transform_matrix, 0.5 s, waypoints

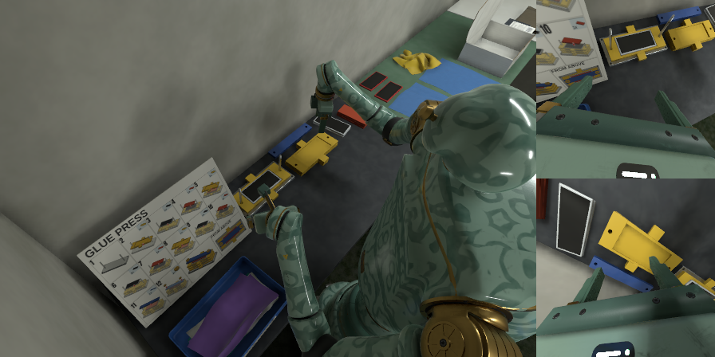R 321 -550 136, 1 0 -100, -24 97 0, 79. L 414 -88 182, 28 -56 -78, -89 -46 1, 110. Base. Camera 315 383 992, 13 -59 -80, -98 -21 0
right matrix: -0.970 -0.241 0.009 0.321 -0.241 0.970 0.001 -0.550 -0.009 -0.001 -1.000 0.136; gripper: 0.079
left matrix: 0.369 -0.887 0.279 0.414 -0.691 -0.462 -0.555 -0.088 0.621 0.012 -0.783 0.182; gripper: 0.110
base: 0.000 0.000 0.000

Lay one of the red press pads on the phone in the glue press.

right matrix: -1.000 0.015 0.002 0.247 0.015 1.000 -0.004 -0.659 -0.002 -0.004 -1.000 0.118
left matrix: 0.368 -0.887 0.280 0.414 -0.692 -0.463 -0.554 -0.088 0.621 0.011 -0.784 0.182
